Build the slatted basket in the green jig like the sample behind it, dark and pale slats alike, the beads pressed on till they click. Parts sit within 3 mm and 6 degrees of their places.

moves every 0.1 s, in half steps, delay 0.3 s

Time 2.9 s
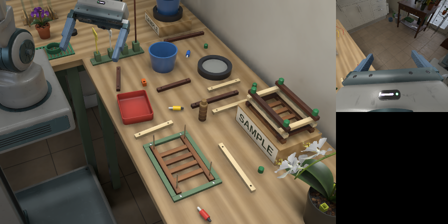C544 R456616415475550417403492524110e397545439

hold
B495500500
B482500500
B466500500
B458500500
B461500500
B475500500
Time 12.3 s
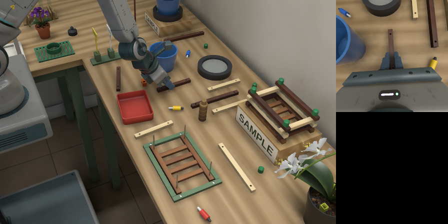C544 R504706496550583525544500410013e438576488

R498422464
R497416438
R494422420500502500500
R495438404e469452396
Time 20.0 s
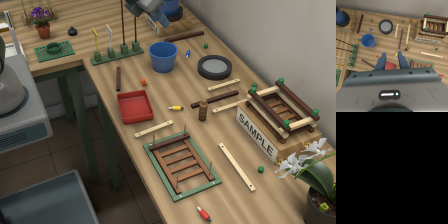C544 R493627475541583537567500426033e387544449

R406510571500468500500
R413536556500466500500
R426566542500466502500
R444590529500468502500
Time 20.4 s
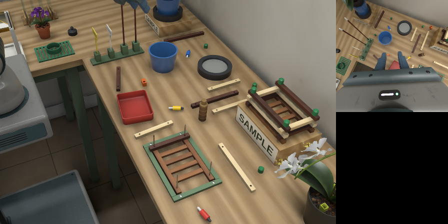C544 R477628492532583546582499443033e378544447

R461600518500470502500
R473604511500470500500
R482606507500470500500
R486606505500470500500
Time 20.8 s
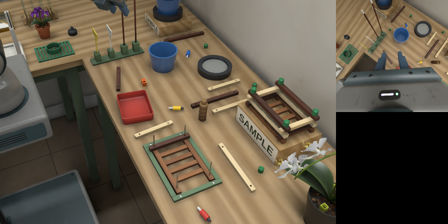C544 R463641500521583552593500463033e382544449

R488604505500470500500
R490594503500474500500
R492582502500478500500
R496570500500482500500
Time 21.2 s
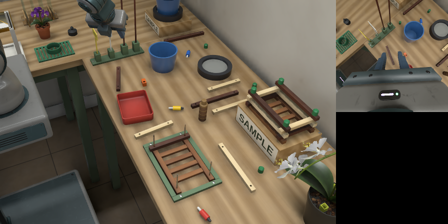C544 R459663502510583555598500483033e401547457

R496562500500486500500
R498558500500488500500
R498556500498488498500
R498552502498488498500
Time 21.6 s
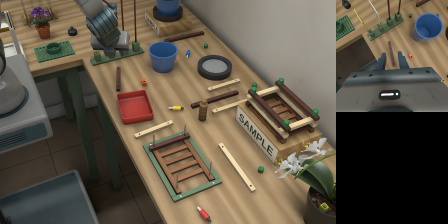C544 R457679502501583556600500497033e417553463

R498544502500490500500
R498532500500494500500
R500520498500496500500
hold
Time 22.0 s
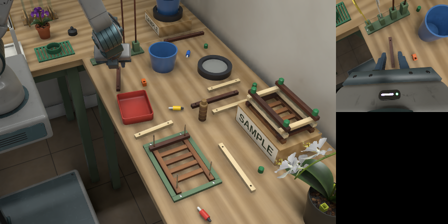C544 R457690502497583556600500506033e427559466

R500502500
hold
hold
R498510502
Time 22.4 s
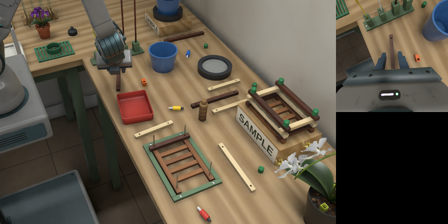C544 R457693502496583556600500508033e430561466

R498520504
R498534506
R500542506e540530502
R500542504
R502534500
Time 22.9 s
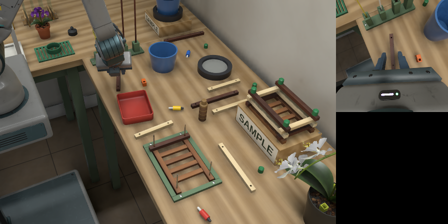C544 R456697503496583556600500508033e433564467

R500524500
R500518500
hold
hold
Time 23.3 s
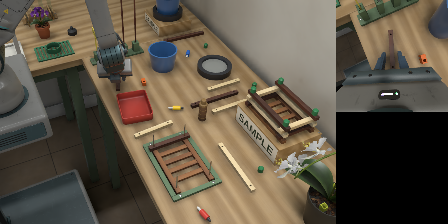C544 R456704503496583556600500508033e440569468

hold
R500500500500500500467
hold
hold
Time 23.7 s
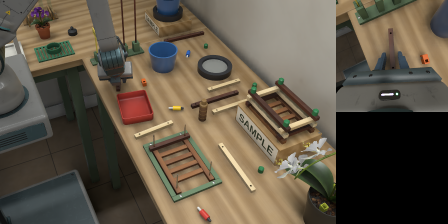C544 R456705503496583556600500508033e441570468

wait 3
R500486500
R500466500
R502436498500504500500
R502414496500508500500
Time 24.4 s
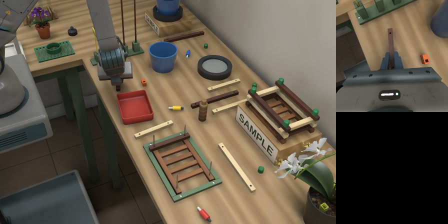C544 R456705503496583556600500508013e440570468

R507398488500516500500
R513396477500522500500
R524402455500528500500
R535416436502530500500
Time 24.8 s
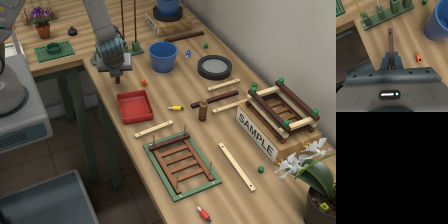C544 R457692503498583556600500504013e426558464

R544444414502530500500
R553470401500530502500
R558490393500530502500
R558498391500530500500
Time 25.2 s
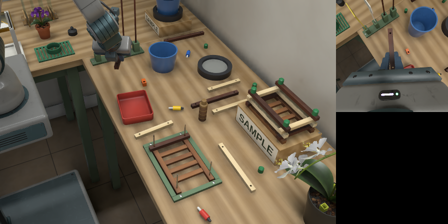C544 R462673493509583556599500485013e410549456

R556502391498530500500
R558500391498530500500
R558500393500530500500
R556500391500530500500
